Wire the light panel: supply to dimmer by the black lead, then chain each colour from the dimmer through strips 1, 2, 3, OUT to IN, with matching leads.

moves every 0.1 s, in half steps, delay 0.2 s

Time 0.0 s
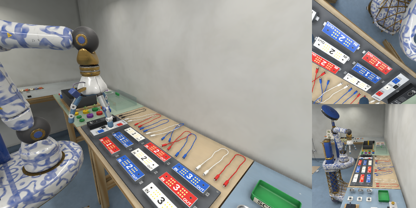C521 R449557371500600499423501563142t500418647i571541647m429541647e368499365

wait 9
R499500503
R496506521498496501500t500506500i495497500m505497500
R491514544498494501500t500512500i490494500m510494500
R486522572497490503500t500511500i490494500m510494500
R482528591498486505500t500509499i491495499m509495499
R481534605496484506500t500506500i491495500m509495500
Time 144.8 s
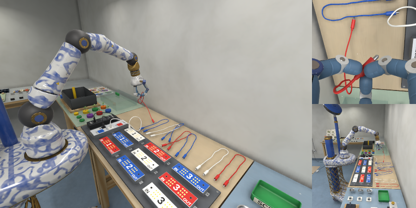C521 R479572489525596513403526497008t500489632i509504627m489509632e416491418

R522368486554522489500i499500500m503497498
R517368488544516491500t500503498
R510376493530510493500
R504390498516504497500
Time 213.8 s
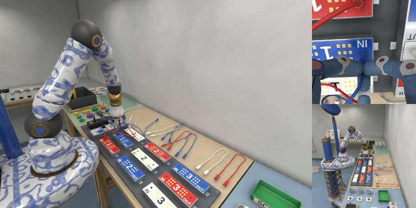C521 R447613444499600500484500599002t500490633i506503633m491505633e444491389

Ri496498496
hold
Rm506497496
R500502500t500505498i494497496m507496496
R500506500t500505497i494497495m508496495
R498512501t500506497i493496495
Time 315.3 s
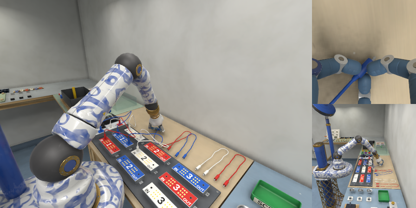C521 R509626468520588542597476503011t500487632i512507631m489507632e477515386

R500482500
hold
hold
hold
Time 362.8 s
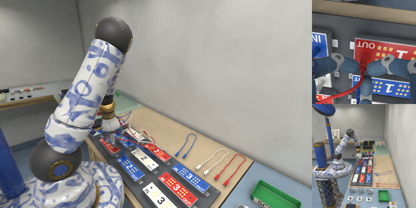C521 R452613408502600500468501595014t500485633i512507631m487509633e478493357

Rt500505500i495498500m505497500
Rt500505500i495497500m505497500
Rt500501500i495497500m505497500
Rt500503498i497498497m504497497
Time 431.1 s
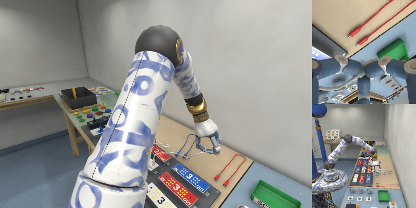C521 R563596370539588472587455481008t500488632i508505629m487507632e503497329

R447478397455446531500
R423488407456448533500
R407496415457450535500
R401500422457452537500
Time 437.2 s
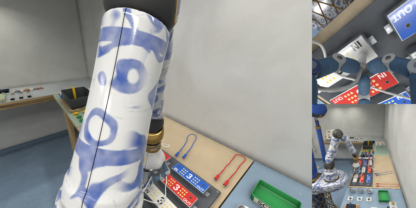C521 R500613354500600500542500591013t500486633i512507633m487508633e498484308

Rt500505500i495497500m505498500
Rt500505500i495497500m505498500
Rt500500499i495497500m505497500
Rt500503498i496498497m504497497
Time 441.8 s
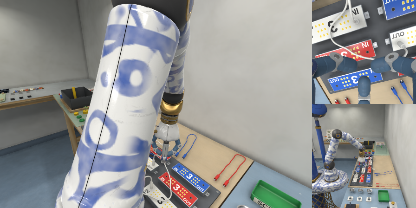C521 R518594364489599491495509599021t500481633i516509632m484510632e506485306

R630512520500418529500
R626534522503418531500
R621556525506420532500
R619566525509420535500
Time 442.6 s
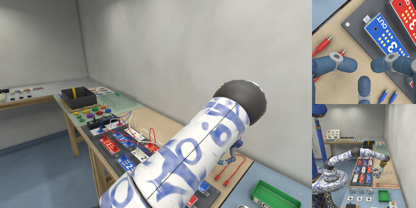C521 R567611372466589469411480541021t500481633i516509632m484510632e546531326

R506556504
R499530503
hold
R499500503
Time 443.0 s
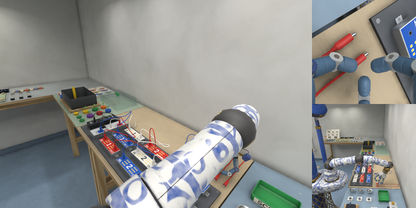C521 R570623372465588467408476532021t500481633i516509632m484510632e548543330

hold
R500502500
R499510498502500499500
R500518496
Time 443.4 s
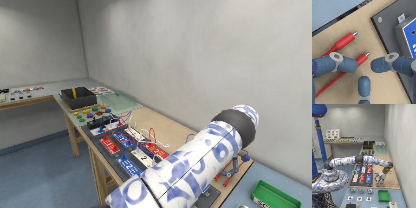C521 R570623373466588467408477532021t500481633i516509632m484510632e548543330

R499518498
R496514502
R491510509
R486506513
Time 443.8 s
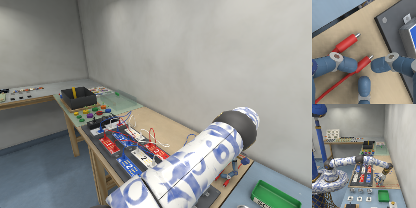C521 R570626372466588468408477532021t500481633i516509632m484510632e548544329

R484504518500506500500
R484500518500510500500
R491496509500508500500
R498492501
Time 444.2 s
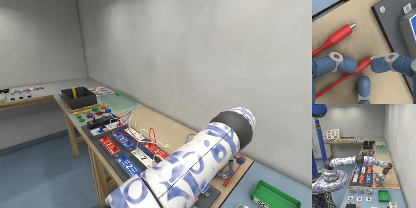C521 R567627376465588469409477535021t500481633i516509632m484510632e547544331

R503490497
R503490497
hold
hold
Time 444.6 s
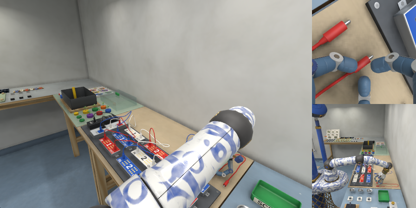C521 R567625376465588469410477537021t500481633i516509632m484510632e547543331

hold
R502500499500502500500
R502502499500508500500
R504506498500512500500
R503510497
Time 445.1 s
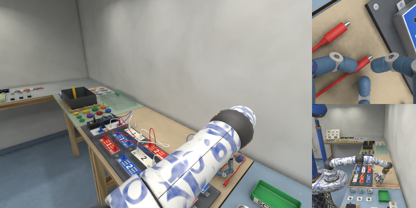C521 R567626376464588471411477540021t500481633i516509632m484510632e547543330

R501510497501504502500
R500510500
R500510500500500500500
R500512500
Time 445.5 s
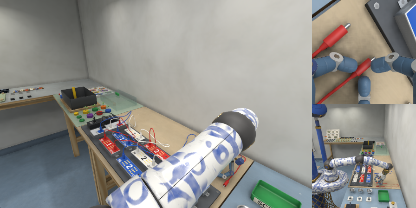C521 R568628375462588472413476542021t500481633i516509632m484510632e548544330

R500510500
R500498500
hold
Rt500499501
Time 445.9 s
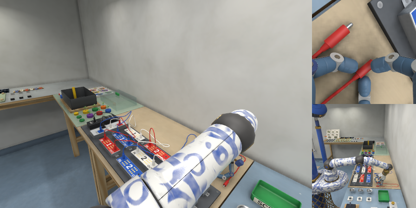C521 R568629375463588472412477542021t500482632i516509632m484510632e548545330

hold
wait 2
R500508500
R500514500
R498514501
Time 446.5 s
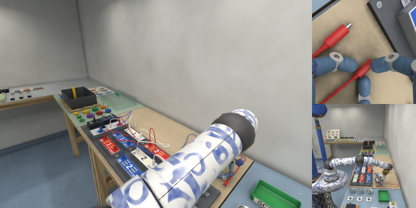C521 R568629375463588472412477542021t500482632i516509632m484510632e548545330

hold
Rt500498502m499499501
Rt500497502i500500501
Rt500501502i498499501m501498501
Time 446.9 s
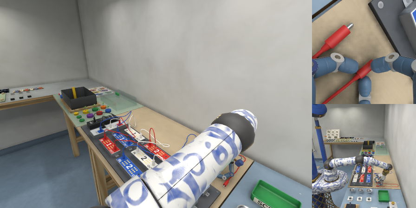C521 R568629375464589472412478542020t500483631i516510632m485510632e548545330

Rt500504502i496498501m503497501
Rt500504501
R497514499t500504501i496497500m499500500
R497514499t500503500i496497500
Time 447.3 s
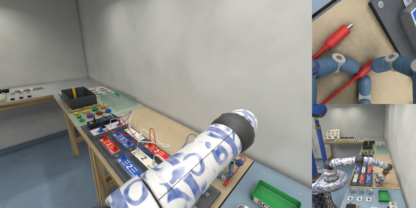C521 R568629375463589472412477542016t500486632i516509633m487509632e548545330

Rt500499500
R498514501
hold
R500516500
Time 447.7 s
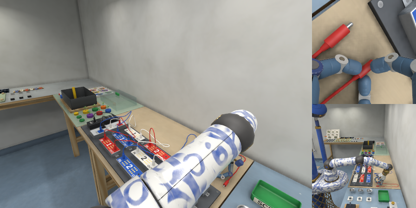C521 R568629375463588472412477542015t500487632i515509632m486509632e548546330

hold
R500514500t500500501i499499500m500499500
Rt500502499i495497498m504497498
Rt500505498i492495496m507495496
Rt500505497i491495495m507495495
R498514501i494496498
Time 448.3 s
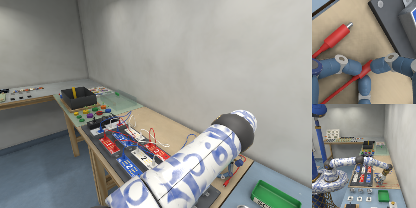C521 R568629375463589472412477542012t500488631i513508630m487509631e548546330

Rt500505497i497498501m507494495
R498514501i497498501
hold
hold
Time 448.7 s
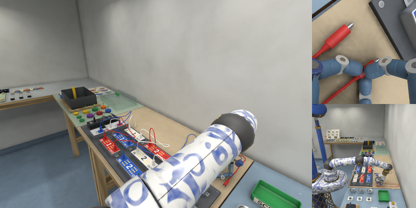C521 R568629375464589472412477542007t500489631i508505626m488509631e548545330

R497504499
R497492499t500504498i501500503m506494496
R498480501m505495497
R498472501t500503498i503502503m504496497
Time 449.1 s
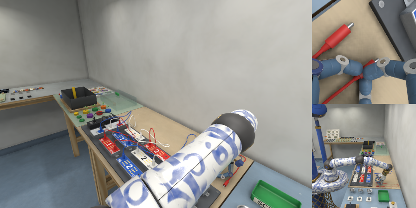C521 R568629375463589472412477542006t500489632i506504626m488509632e548545330

R500470500i503502503m503496498
R502472499t500502498
R499480498i501500501m502497498
hold
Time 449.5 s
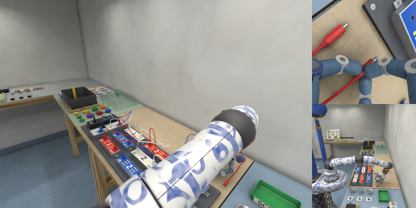C521 R568623375463588472412476542008t500489632i509505629m488509632e548542329

R500498500
hold
R500496500t500502499i499500499
R500476496506500493500
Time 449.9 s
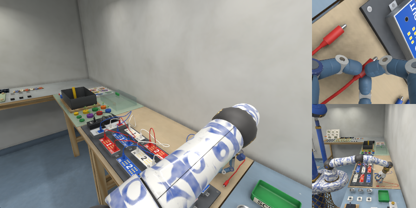C521 R568622375463588472412476542009t500488632i509505629m488509632e548541329

R499450492515498484500
R497416484524496476500t500503498i498499499m503498498
R497394479531496471500t500503499i499499500m502498499
R497378475535496465500i501500502m503497498
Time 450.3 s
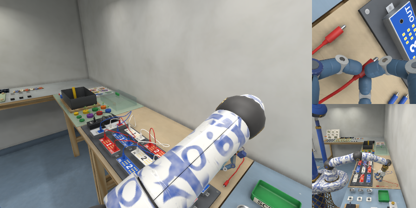C521 R568610374475595483409483538008t500488632i508505628m488509632e546525321

R496374476536494462500m503497498
R496372476536494462500t500503498i502501502
R497372475536494462500
R497372473535494460500i500500501
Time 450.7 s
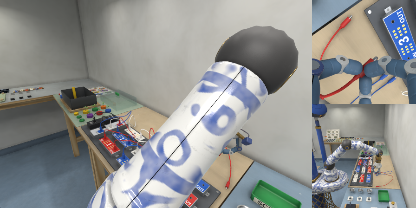C521 R568584369502600508405499532008t500489632i509505629m488509632e530496301

R497372473535494460500
R498374472535494460500
R501376473533496461500
R500376476528496465500
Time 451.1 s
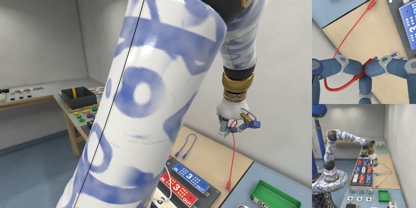C521 R568560365526592530406517529008t500489632i509505630m488509632e502480287

R499376483521496473500
R501386493512498483500m504497497
R501402502t500504497i499499499m505497497
R501424508i498499499
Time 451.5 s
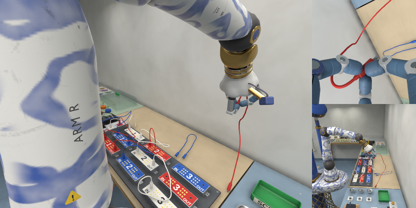C521 R568535361542579544410531531008t500489632i509505630m488509632e477478286

R501440513
R503456521i499500500m505496496
R504464529
R505476540
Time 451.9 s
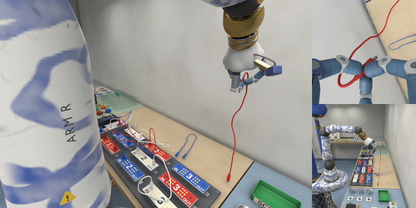C521 R569520365542579544410531531008t500489632i508505629m489510632e479478285

R505486546
R505496550i501500501m503496497
R505500550t500503498i502501502m502496498
R504506549
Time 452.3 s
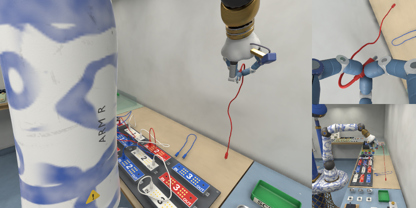C521 R570518373542579544410531531008t500489632i508505629m489510632e489478286

R505514546
R504526538
R502536530
R499544518502506499500
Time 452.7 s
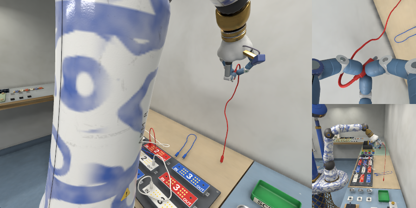C521 R571521382542579544410531531009t500489632i509505630m488509633e499479288

R495554509500512500500
R486572502499526498500
R479590496499540498500
R465594491498550501500i499500500
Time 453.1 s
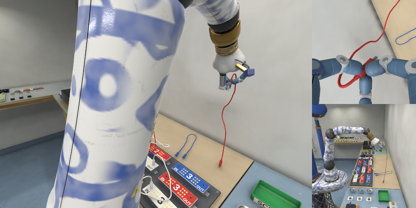C521 R570532385547579540414531540009t500489632i509505630m488509633e500480290

R457588488496556502500i499499499m504496497
R454582486497558499500t500504497i498499499
R452580486498558496500m505496496e527516545
R451580485499560494500
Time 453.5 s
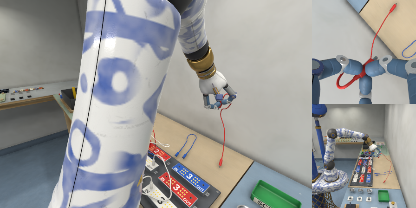C521 R562551382558579519434532568008t500489632i509505629m488509632e501481296

R451582485502560490500
R447584484503558488500
R439584481502554486500
R422578474502540490500
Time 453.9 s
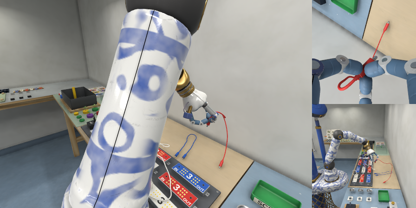C521 R552568379566575495469533589008t500489632i508505629m489510632e506486309

R406572468502528495500
R397566461501520497500
R395568462500518500500
R398572465500518500500e488528551
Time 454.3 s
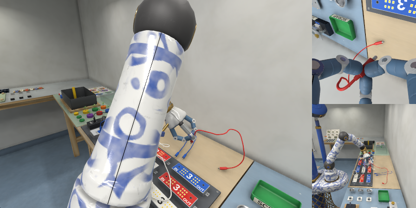C521 R534584372568571481492533594008t500489632i508505629m489510632e504491320

R409576469500516500500e491538559
R435586477
R461590487499504503500
R484576494
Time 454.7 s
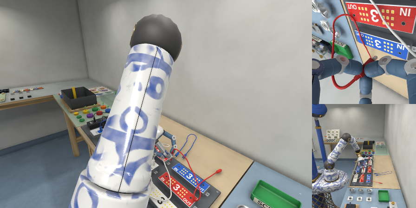C521 R516600366567570475501532595008t500489632i508505629m489510632e501498332

R495556498
R499528498
Rt500503498i502501502m502496498
R500500500500500500500
